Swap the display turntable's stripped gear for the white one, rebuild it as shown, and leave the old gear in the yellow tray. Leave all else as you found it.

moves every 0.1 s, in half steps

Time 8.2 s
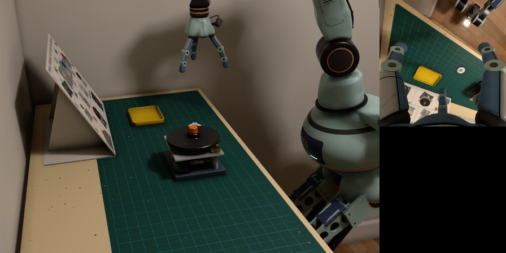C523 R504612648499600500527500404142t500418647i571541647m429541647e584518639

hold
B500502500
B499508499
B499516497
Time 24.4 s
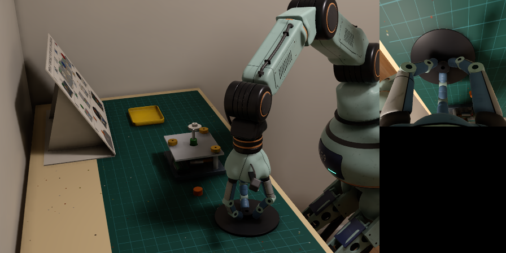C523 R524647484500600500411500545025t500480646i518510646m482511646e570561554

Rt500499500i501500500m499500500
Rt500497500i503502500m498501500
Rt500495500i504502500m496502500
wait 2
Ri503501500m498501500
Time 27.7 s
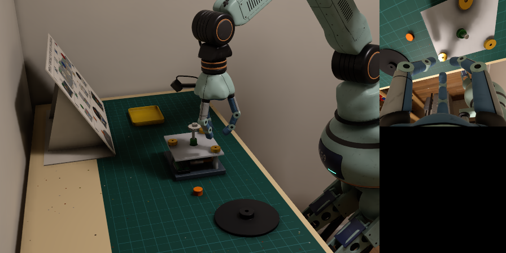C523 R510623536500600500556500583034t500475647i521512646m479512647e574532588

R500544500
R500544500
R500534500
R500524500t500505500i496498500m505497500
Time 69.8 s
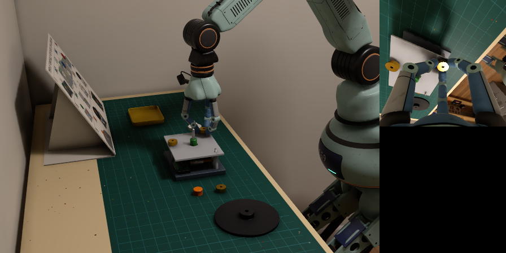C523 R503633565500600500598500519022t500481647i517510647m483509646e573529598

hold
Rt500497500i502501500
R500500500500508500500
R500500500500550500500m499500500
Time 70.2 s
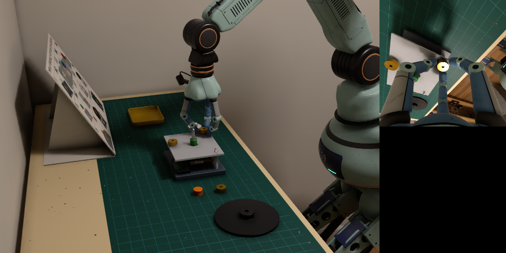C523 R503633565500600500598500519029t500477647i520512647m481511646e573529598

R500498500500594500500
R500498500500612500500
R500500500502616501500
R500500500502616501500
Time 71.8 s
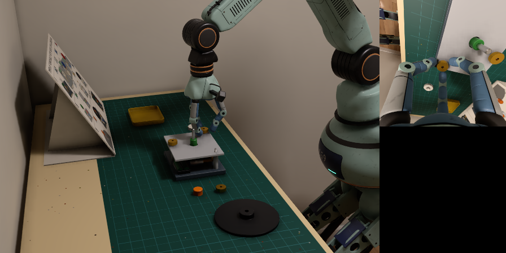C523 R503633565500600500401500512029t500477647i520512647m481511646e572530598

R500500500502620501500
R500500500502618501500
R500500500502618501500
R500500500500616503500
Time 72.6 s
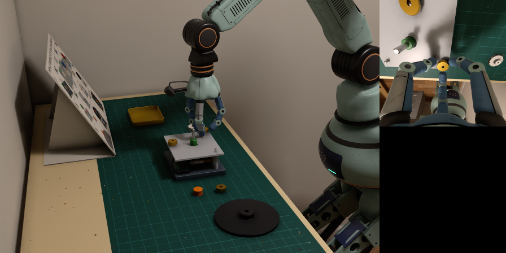C523 R503633565500600500534500594028t500478647i519511647m481511646e573529598

R500502500502610501500t500505500i495497499m504498500
R500502500500570500500t500503500i499499499m505497500
Rt500500499m505497500
R500500500500504500500t500505498i492496497m506496497
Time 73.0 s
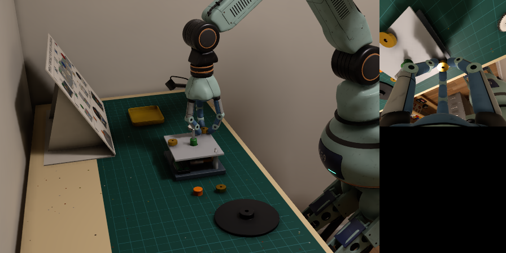C523 R503633565500600500576500564022t500481647i517509647m484510648e572530598

Rt500509496i486494494m510493494
R500500500t500511496i485493494m511493493
R500500500500490500500
R500500500500450500500i487493494
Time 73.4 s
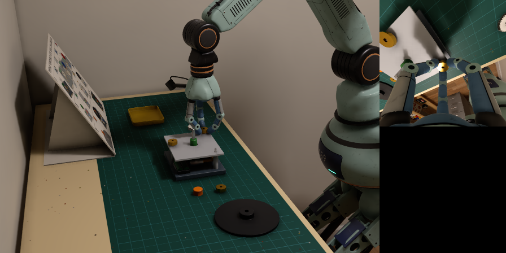C523 R503633566500600500575500566019t500483647i515509647m485509647e572530598

R500500500500406500500
R501500498500386500500t500510495i487492493m513493493
R501500498498382499500t500511495i486490492m515493492
R500500500498380499500t500512494i484489491m516492491
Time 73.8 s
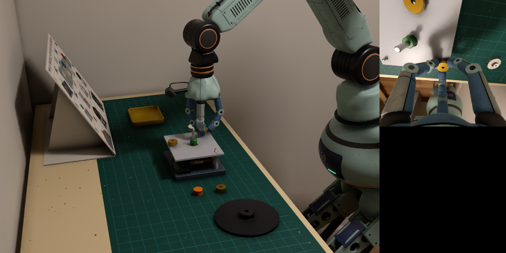C523 R503633565500600500506500600019t500483646i515509647m484508647e572530598

R500500500498382499500t500513494i483489490m517491490
R500498500500384500500i484489490
R500500500500382500500
R500500500498382499500
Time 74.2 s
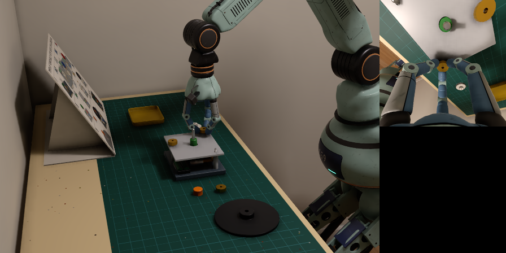C523 R503633565499600500426499567019t500483646i514509647m484508647e573529598

R500498500500384497500
R500498500500382500500
R500500500498380499500
R500500500498380499500
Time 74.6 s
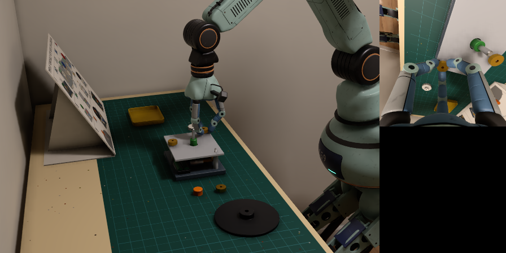C523 R504633565500600500401500486019t500483647i514509647m484508647e572529598

R500498500500382500500i485489491m518493490
R500498500500382500500
R500500500498382499500
R500500500498380499500
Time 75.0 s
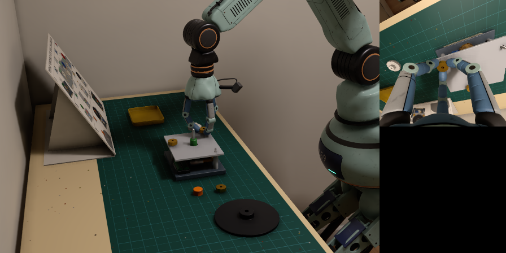C523 R503633566500600500449500414018t500483647i515508647m485509646e573529598

R500498500500382500500
R501498498500382500500
R501500498500384500500
R500500500500382500500
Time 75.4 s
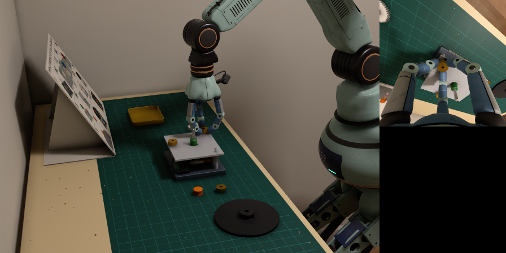C523 R503633566500600500535500406019t500483647i515508647m485509646e573529598

R500498500500380500500
R500498500498380499500
R501500498498382499500t500510495i488492493m512493493
R501500498500382500500t500503499i496497498m504498498
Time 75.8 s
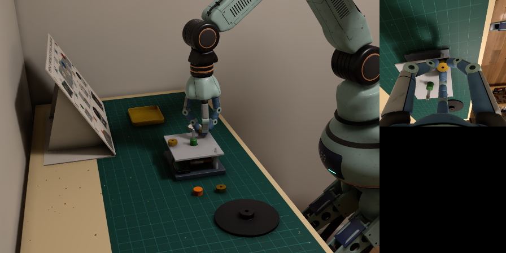C523 R503633566500600500595500469019t500483647i516508647m485509646e572530598

R500498500500390500500t500499500i501500500m499501500
R500500500500432500500t500497500i502501500m497502500
R500500500t500495500i504502500m496503500
Rm497502500
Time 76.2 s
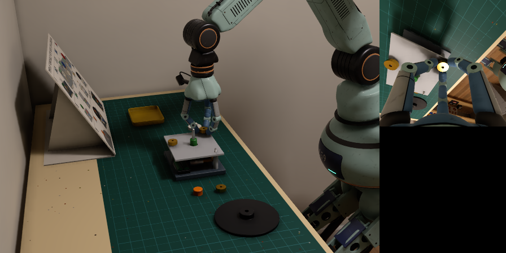C523 R503633565500600500598500521025t500479647i518510647m482510646e573529598

R500500500500500500500t500498500
Ri501501500
R500500500500508500500
R500500500500550500500
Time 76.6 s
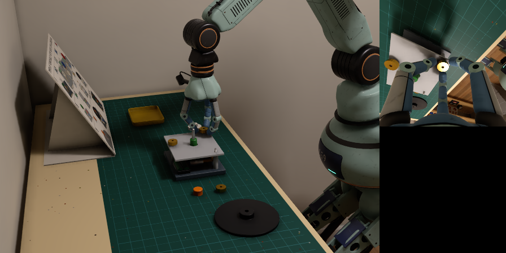C523 R503633565500600500598500519030t500477647i520511647m480512647e573529598

R500498500500594500500
R500498500500612500500
R500500500502616501500
R500500500502618501500
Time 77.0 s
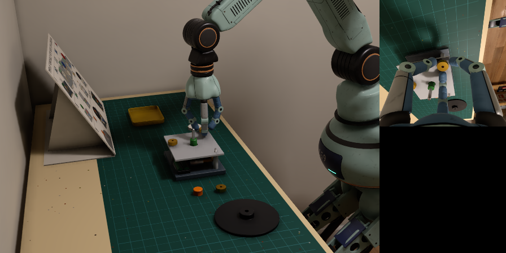C523 R503633565500600500583500444030t500477647i520511647m480512647e573529598

R500500500500618500500
R500500500500620500500
R500500500500618500500
R500500500502618501500
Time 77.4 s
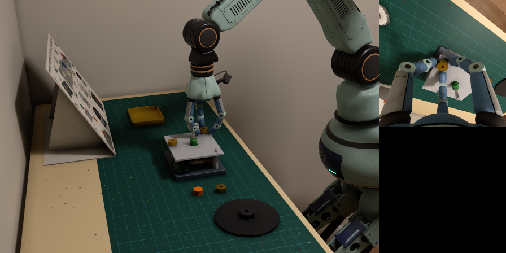C523 R503633565500600500509500400030t500477647i520511647m480512647e573529598

R500500500502618501500
R500500500500616500500
R500500500500618500500
R500500500500620500500
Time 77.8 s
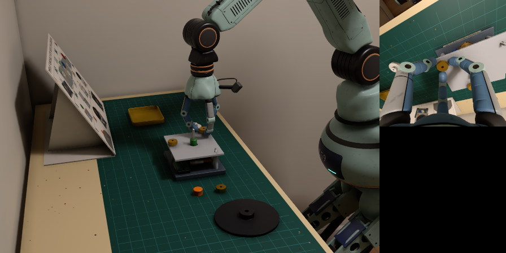C523 R503633565500600500428500431030t500477647i520511647m480512647e573529598

R500502500502618501500
R500502500502620501500
R500500500500618500500
R500500500500618500500
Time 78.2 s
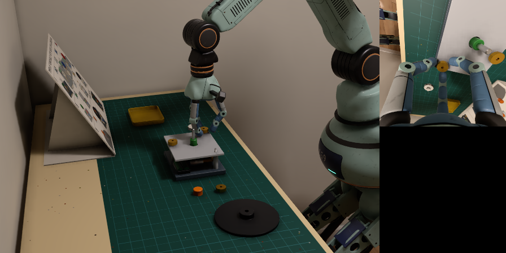C523 R503633565500600500401500512030t500477647i520511647m480512647e572530598

R500500500502620501500
R500500500502616501500
R500500500502616501500
R500500500502618501500
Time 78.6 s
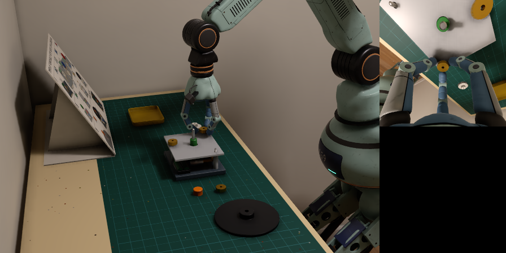C523 R503633565500600500447500585030t500477647i520511647m480512647e572530598

R500500500500620503500
R500500500500618503500
R500500500500618500500t500506500i494497500m504497500
R500500500500616500500
